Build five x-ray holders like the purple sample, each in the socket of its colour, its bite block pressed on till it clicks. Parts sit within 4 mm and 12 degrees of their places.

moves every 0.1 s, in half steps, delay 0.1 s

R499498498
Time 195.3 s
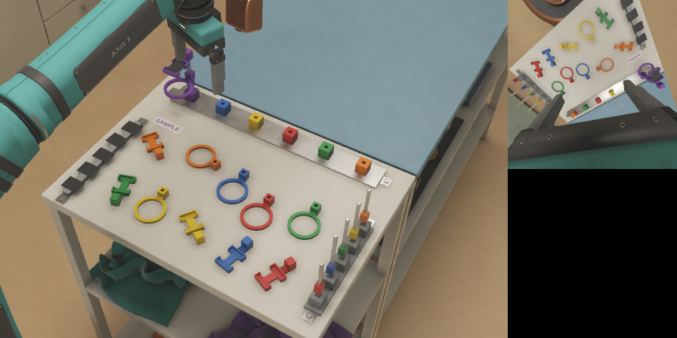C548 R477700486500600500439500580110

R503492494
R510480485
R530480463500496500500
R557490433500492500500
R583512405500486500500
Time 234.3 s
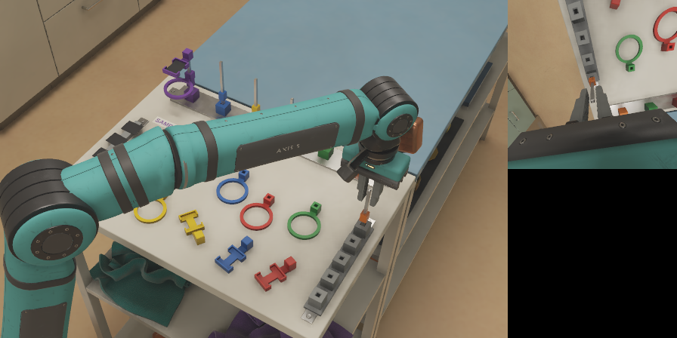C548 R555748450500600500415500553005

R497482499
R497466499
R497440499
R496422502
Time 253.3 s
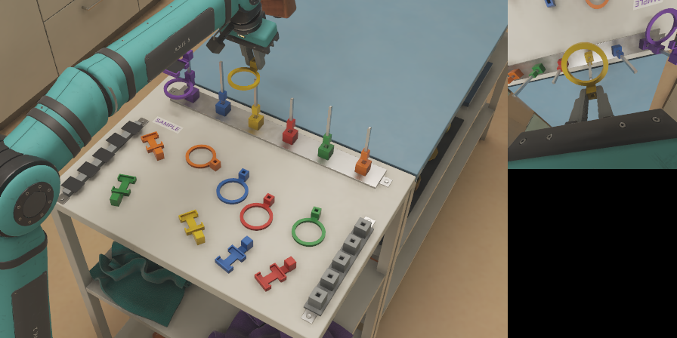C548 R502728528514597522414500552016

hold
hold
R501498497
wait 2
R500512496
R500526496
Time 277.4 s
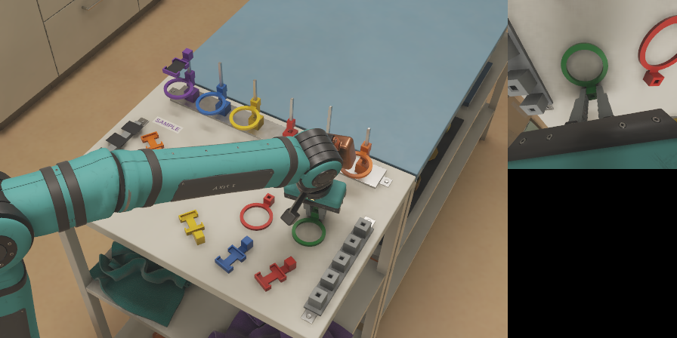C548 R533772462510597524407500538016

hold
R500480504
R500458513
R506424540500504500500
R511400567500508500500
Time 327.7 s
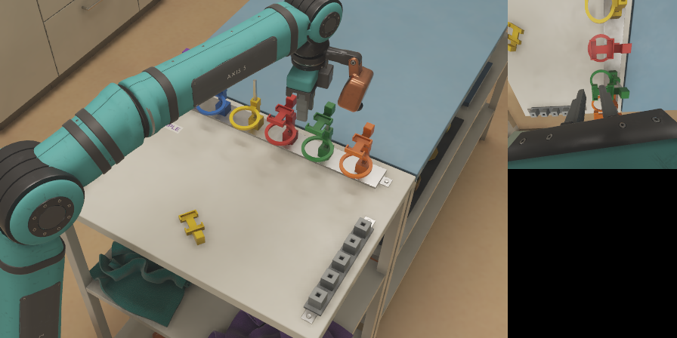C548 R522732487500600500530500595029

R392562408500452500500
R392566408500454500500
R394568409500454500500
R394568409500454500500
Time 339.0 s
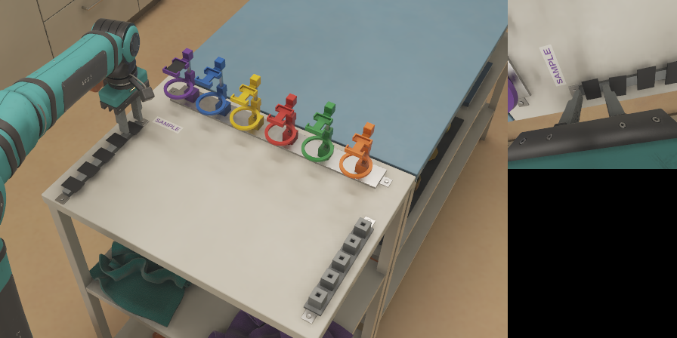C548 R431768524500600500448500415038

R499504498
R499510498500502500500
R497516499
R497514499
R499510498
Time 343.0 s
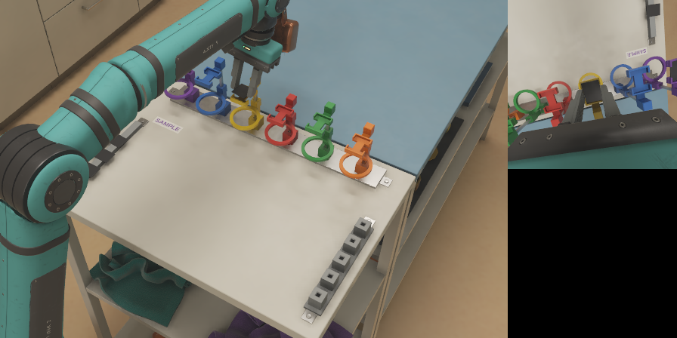C548 R495737516481598491417488554030

R502508499507500496500
R504508498504500495500
R504506498502500490500
R503504501499498480500
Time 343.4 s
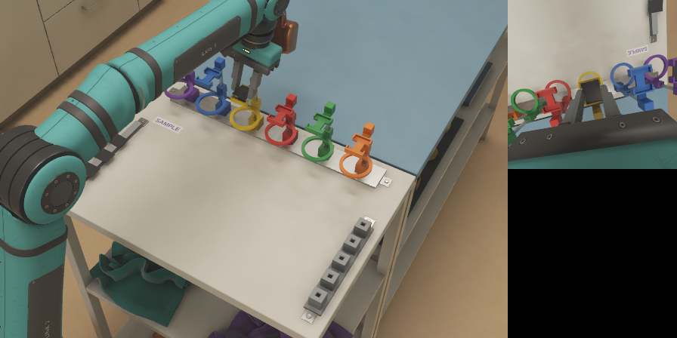C548 R496738516482598494416488553030

R501504502504498473500
R500504500514498472500
R499506498524500473500
R501502497522500481500
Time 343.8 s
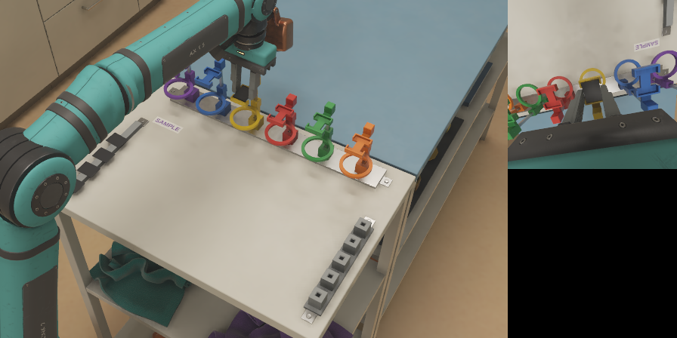C548 R496740517495600495415498553030

hold
R502500499505500497500
hold
hold
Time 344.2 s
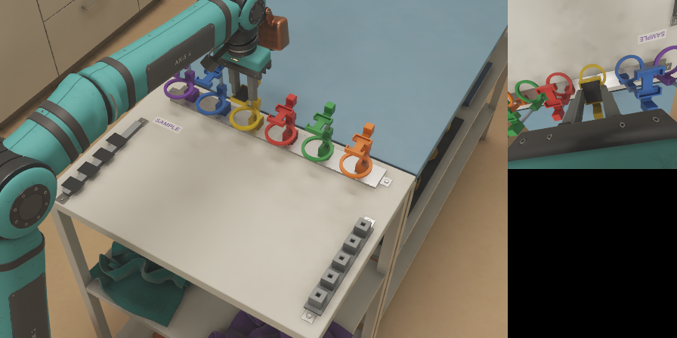C548 R496740517503600505415500553030

R499498498498500501500
hold
hold
hold
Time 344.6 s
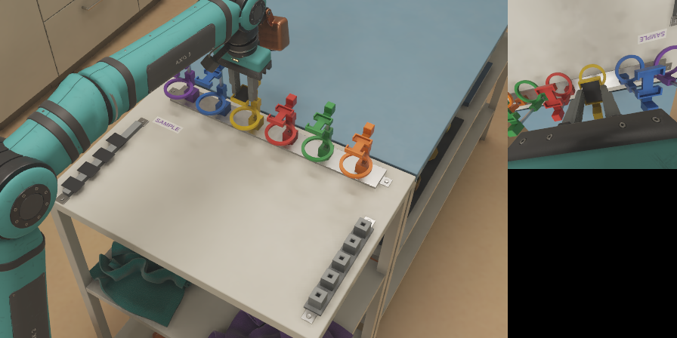C548 R496740517503600505415500553030

hold
hold
R498496496500500500508
hold
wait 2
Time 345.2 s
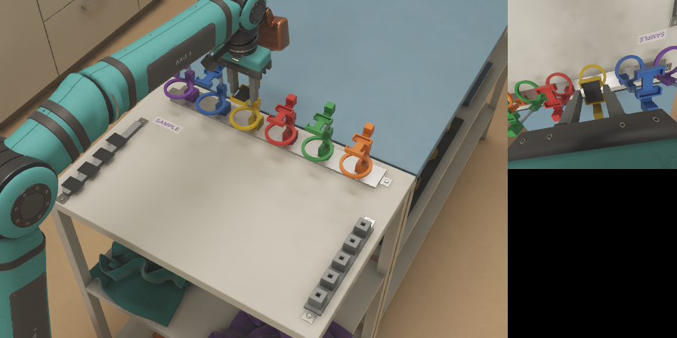C548 R496740516503600504415500553038

R499488498
R499474498
R492454498
R478438498
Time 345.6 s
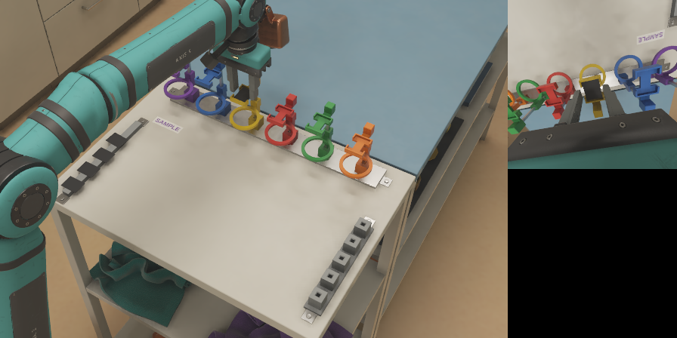C548 R496738516503600504415500553038

R448438496500496500500
R411454495498492501500
R378486493498472501500
R362522492498442501500
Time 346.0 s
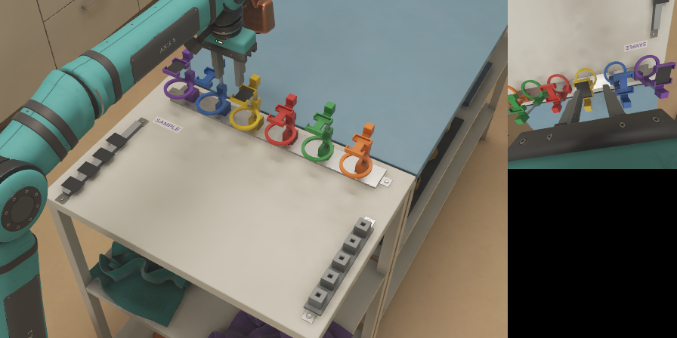C548 R486729516503600504413500550038

R358552492498416501500
R362572492496404502500
R366584492496402502500
R369590493496400502500
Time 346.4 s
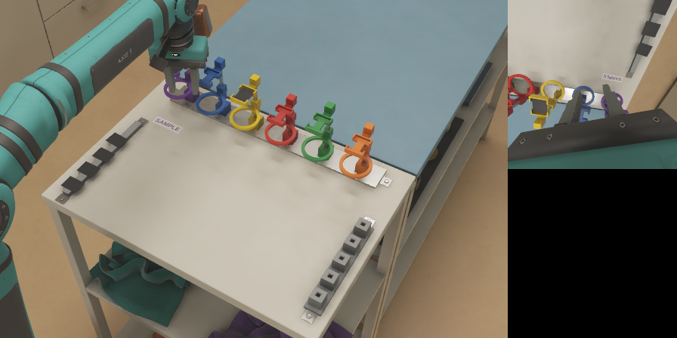C548 R459740515501600502400501497038

R371592492496400502500
R372590494496400502500
R380588492498406501500
R390586493498414501500
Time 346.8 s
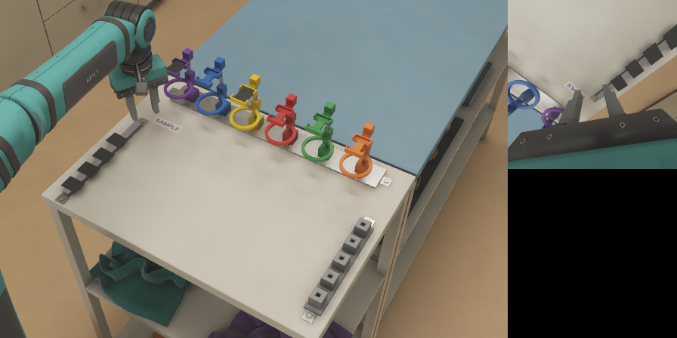C548 R439754514500600500415500447038

R412574493500432500500
R439558496500458500500
R467538497500480500500
hold
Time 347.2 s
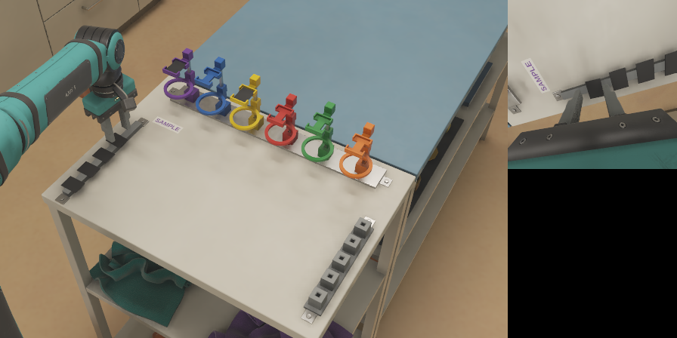C548 R425767514501600500441500420038

R496506497
hold
hold
R499504498
R499510498
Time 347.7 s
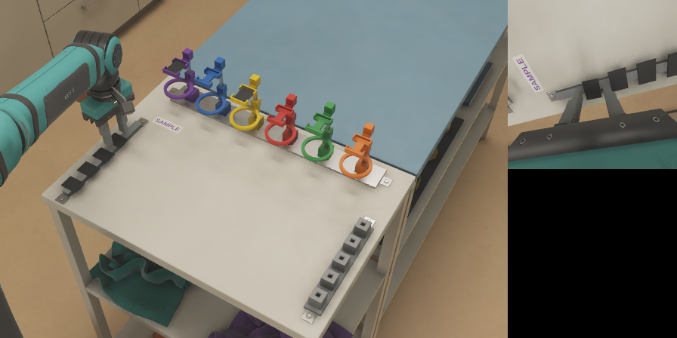C548 R424769514501600499442500419038

R499514498
R498514496
R498510496
hold
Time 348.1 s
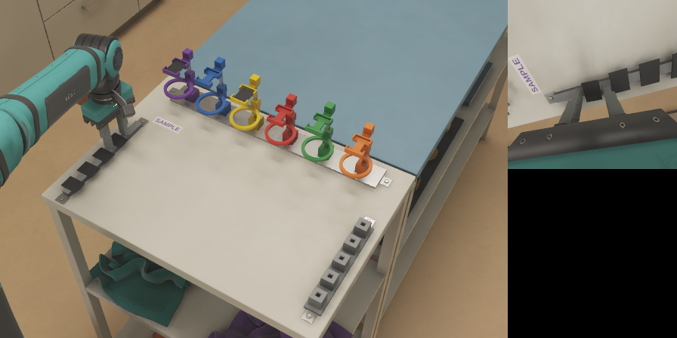C548 R424771514501600499442500419038

hold
R501500497501500502490
hold
hold
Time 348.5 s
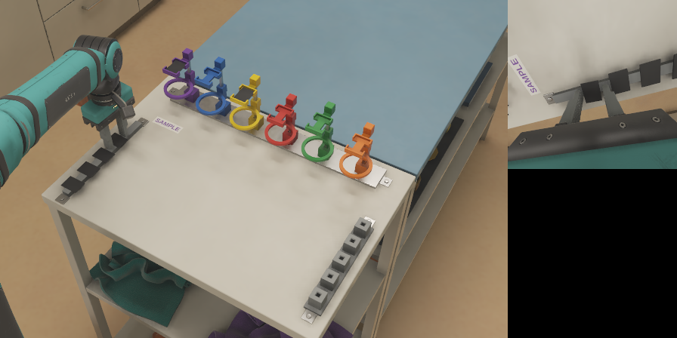C548 R424771514501600500442500419030

R499500498500500500497
hold
hold
R504488498
R512470501500506500500
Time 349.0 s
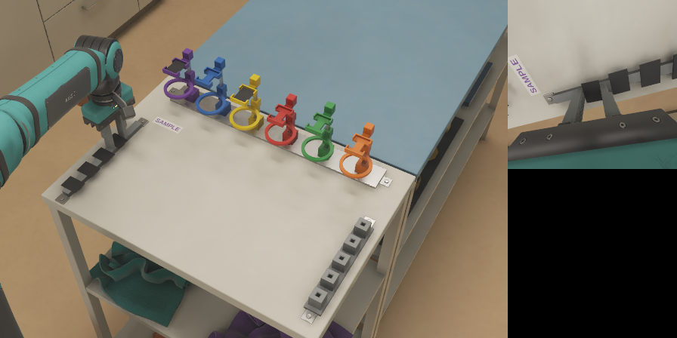C548 R424771514500600500442500419030

R531440506497526499500
R553414510493550499500
R577400516488572499500
R592394519487586500500
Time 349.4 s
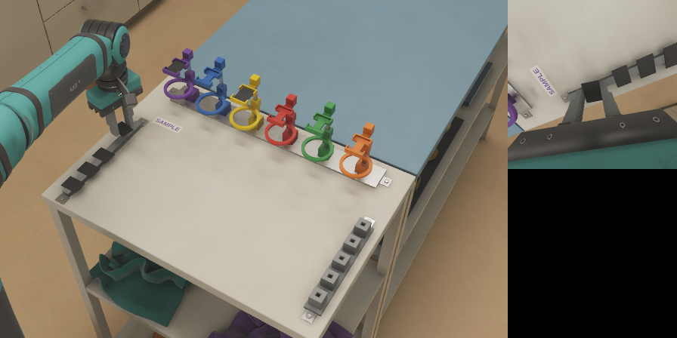C548 R430761515500600497428498431030

R600394521487594500500
R603392522487596500500
R604396524486596503500
R607400526487594505500
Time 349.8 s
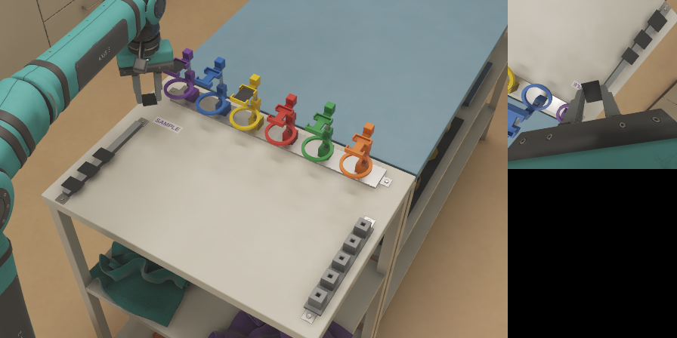C548 R447743519496599490402494480030

R610416527489590508500
R608436528490584507500
R600472526493574508500
R587502522495560507500
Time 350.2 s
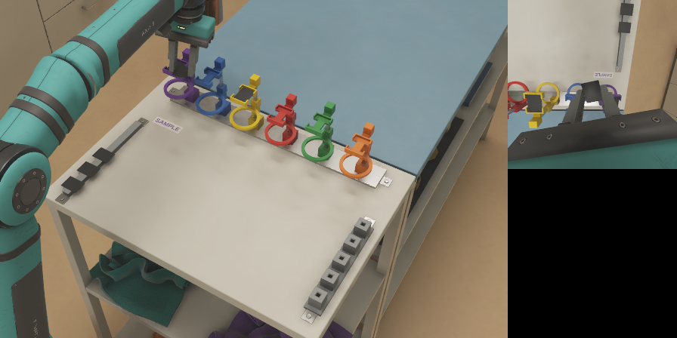C548 R468729525484598489408489538030

R559526513497538504500
R533532507498518501500
R510524502
hold
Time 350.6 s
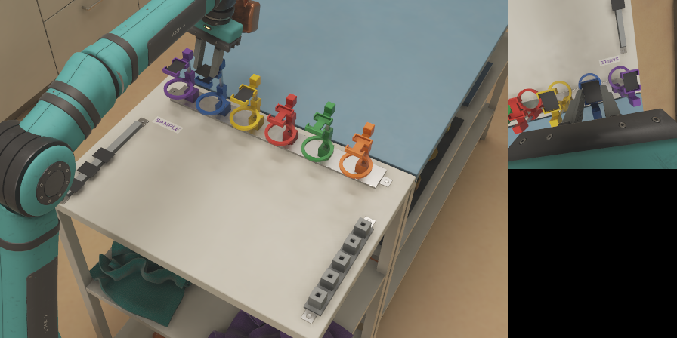C548 R476733527480598491416488553030

hold
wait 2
R502502499504502498500
R502506499505502497500
R504508498504500495500
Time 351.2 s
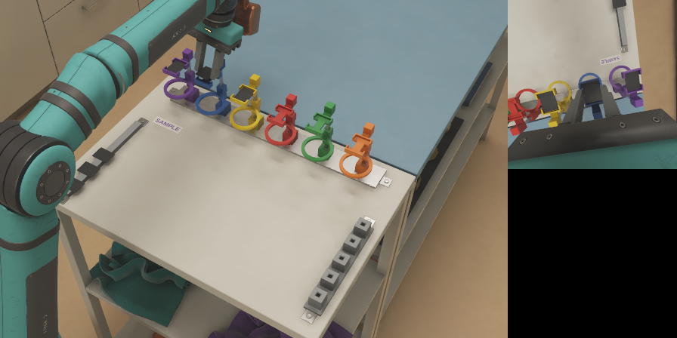C548 R476734528480598491416488553030

R504506498502498495500
R504506500499498485500
R503506501501498477500
R500504500512498471500
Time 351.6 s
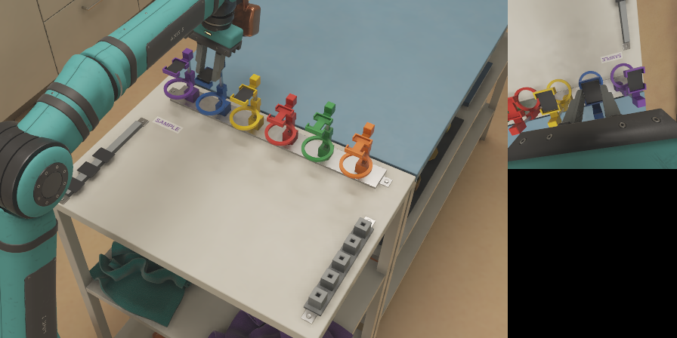C548 R477736528484598492416490553030

R499504498523498472500
R500504496524500478500
R501502497517500486500
hold
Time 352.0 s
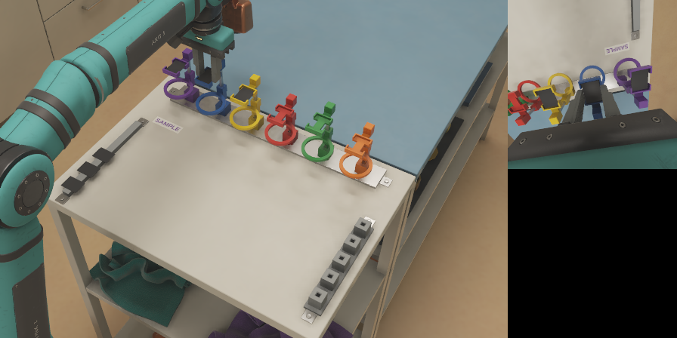C548 R477738528500600502415499552030

hold
R499498498500500500500
hold
hold
hold
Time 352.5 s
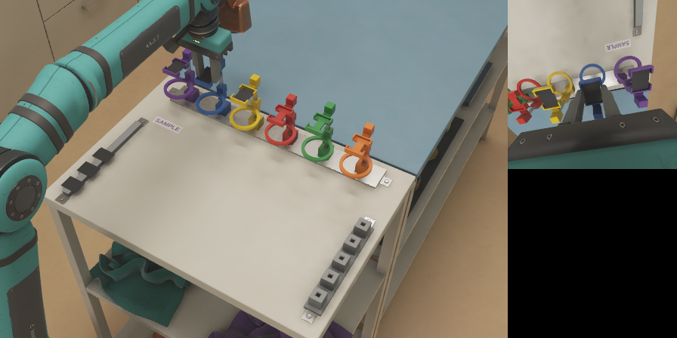C548 R477738528503600505415500552030

hold
hold
R501498497500500500508
hold
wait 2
